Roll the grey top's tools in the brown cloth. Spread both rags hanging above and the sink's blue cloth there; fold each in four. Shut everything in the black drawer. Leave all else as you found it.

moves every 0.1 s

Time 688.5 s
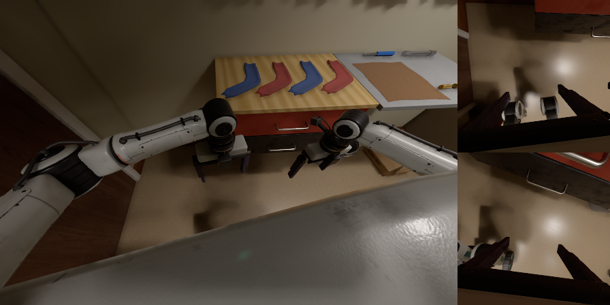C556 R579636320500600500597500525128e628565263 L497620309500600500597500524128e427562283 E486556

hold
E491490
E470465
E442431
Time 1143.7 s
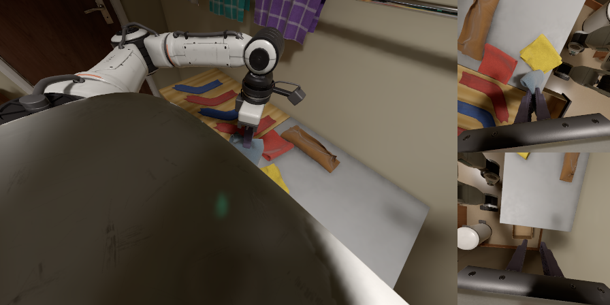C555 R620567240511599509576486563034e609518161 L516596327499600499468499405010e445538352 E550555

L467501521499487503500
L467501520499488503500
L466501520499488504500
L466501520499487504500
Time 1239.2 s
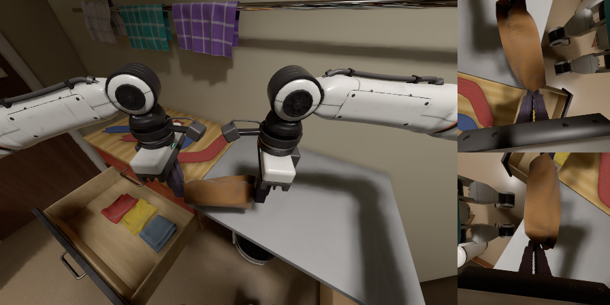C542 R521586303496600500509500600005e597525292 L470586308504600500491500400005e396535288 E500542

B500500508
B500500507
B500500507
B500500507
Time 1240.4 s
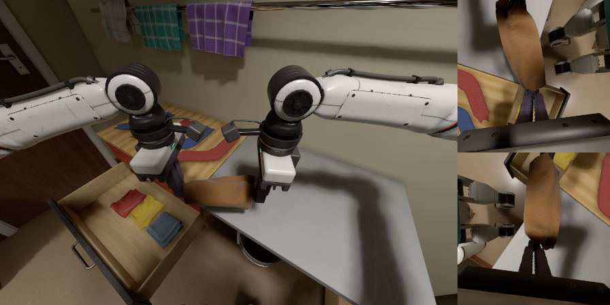C542 R521586303496600500509500600005e597525292 L470586308504600499491500400005e397535288 E500542

B500500501
hold
B500500501
hold
B500500501
B500500502
B500500502
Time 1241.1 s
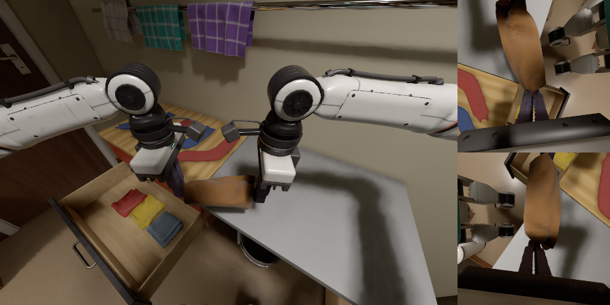C542 R521586303496600500509500600005e597525292 L470586308504600499491500400005e396535288 E500542

B500500503
B500500503
B500500504
B500500505
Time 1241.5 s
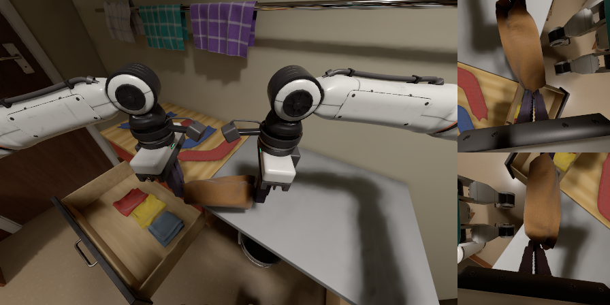C542 R521586303496600500509500600005e597525292 L470586308504600499491500400005e396535288 E500542

B500500505
B500500505
B500500506
B500500507
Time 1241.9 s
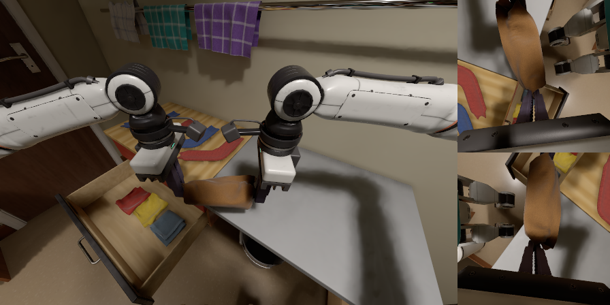C542 R521586303496600500509500600005e597525292 L470586308504600499491500400005e396535288 E500542

B500500507
B500500507
B500500508
B500500508
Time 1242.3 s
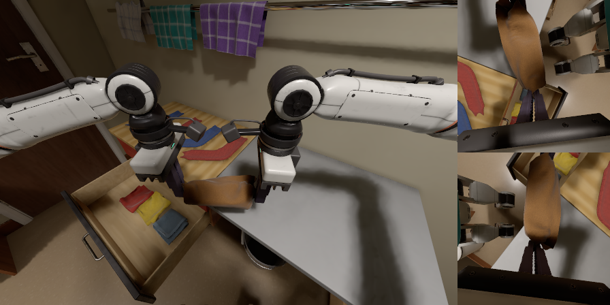C542 R521586303496600500509500600005e597525292 L470586308504600499491500400005e396535288 E500542

B500500508
B500500509
B500500509
B500500509
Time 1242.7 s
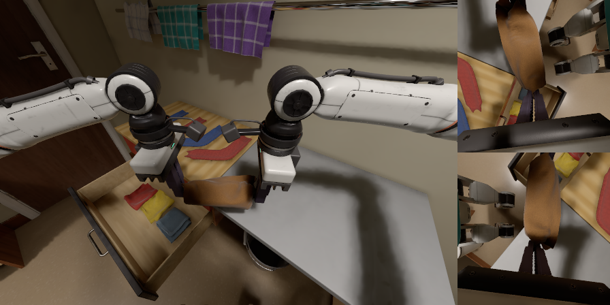C542 R521586303496600500509500600005e597525292 L470586308504600499491500400005e396535288 E500542

B500500508
B500500508
B500500509
B500500509
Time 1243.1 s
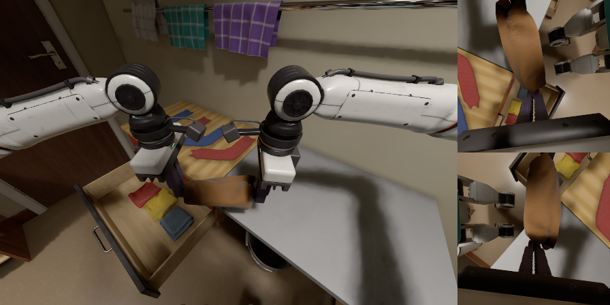C542 R521586303496600500509500600005e597525292 L470586308504600499491500400005e396535288 E500542

B500500508
B500500508
B500500508
B500500508
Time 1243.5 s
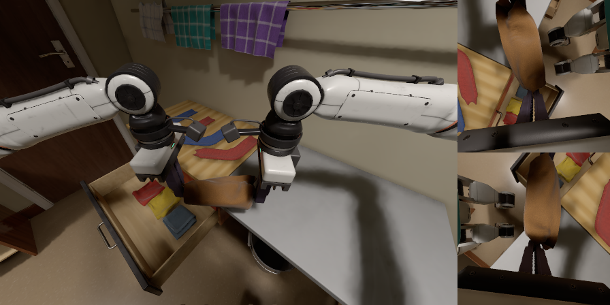C542 R521586303496600500509500600005e597525292 L470586308504600499491500400005e396535288 E500542

B500500507
B500500507
B500500507
B500500506
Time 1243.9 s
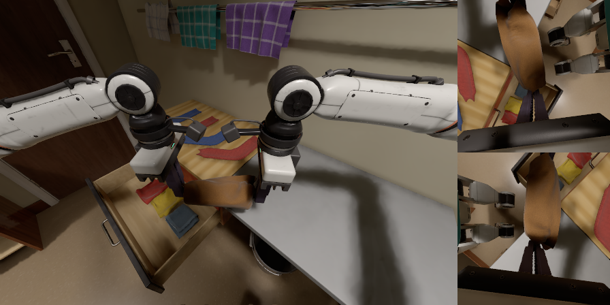C542 R521586303496600500509500600005e597525292 L470586308504600499491500400005e396535288 E500542

B500500505
B500500505
B500500505
B500500504
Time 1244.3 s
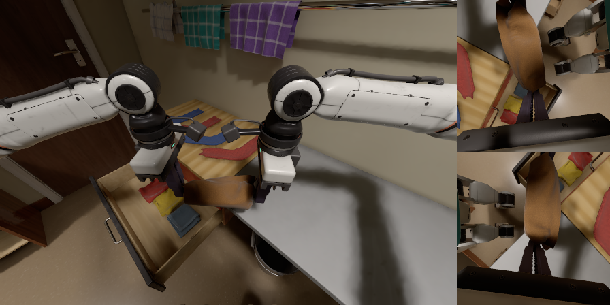C542 R521586303496600500509500600005e597525292 L470586308504600499491500400005e396535288 E500542

B500500503
B500500503
hold
B500500501
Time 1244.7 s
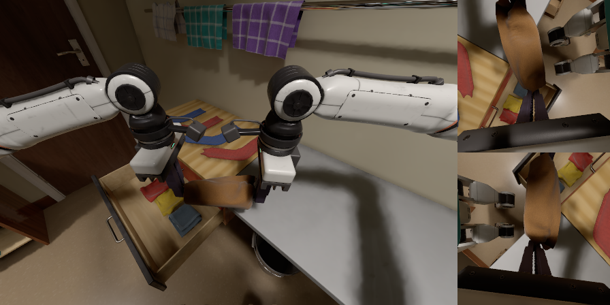C542 R521586303496600500509500600005e597525292 L470586308504600499491500400005e396535288 E500542

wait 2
B500500501
hold
B500500502
B500500503
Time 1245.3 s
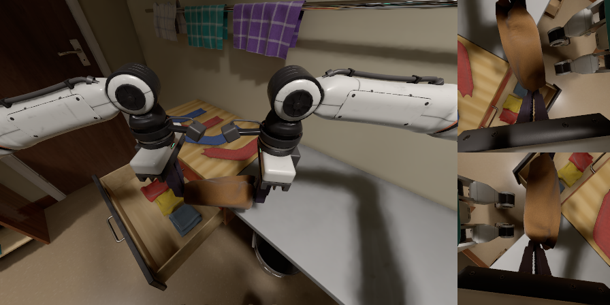C542 R521586303496600500509500600005e597525292 L470586308504600499491500400005e396535288 E500542

B500500503
B500500504
B500500504
B500500505
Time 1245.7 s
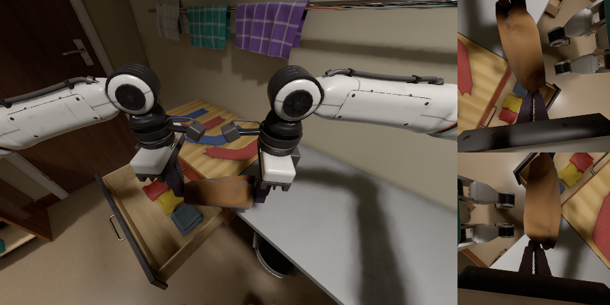C542 R521586303496600500509500600005e597525292 L470586308504600499491500400005e396535288 E500542

B500500505
B500500506
B500500507
B500500507
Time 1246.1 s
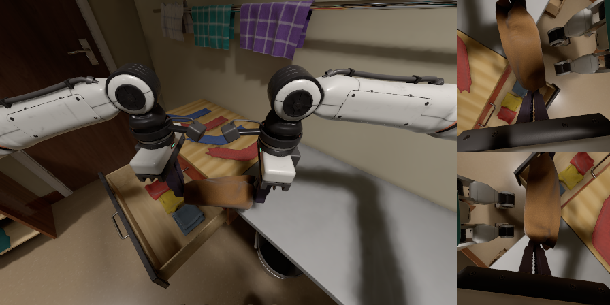C542 R521586303496600500509500600005e597525292 L470586308504600499491500400005e396535288 E500542

B500500507
B500500507
B500500508
B500500508
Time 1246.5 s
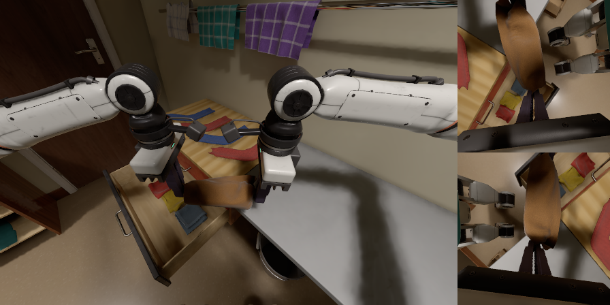C542 R521586303496600500509500600005e597525292 L470586308504600499491500400005e396535288 E500542

B500500508
B500500508
B500500509
B500500509
